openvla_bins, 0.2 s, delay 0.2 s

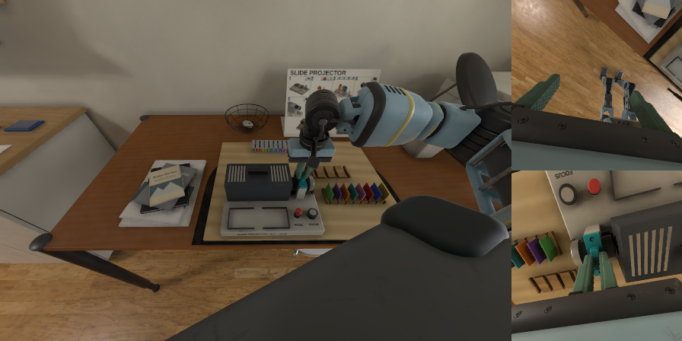R 143 11 523, 0 67 74, -100 1 -1, 11. L -395 37 127, 0 68 74, 91 -30 28, 110. Base. Head -24 47. Camera 519, 0 -68 -73

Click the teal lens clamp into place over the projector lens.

128 132 131 128 128 128 0 128 128 128 128 128 128 255 128 128 128 128 128
